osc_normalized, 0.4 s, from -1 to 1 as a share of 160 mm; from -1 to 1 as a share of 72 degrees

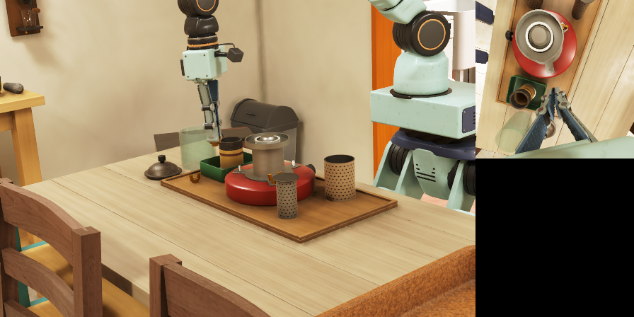R 588 -103 135, -1 5 -100, 85 52 2, 3. Base. Camera 1494 1187 547, -57 -77 -29, -79 61 -7

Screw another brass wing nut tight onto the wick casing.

[-0.099, 0.171, -0.019, 0.024, -0.030, 0.621, 1.00, 0.000, 0.000, 0.000]
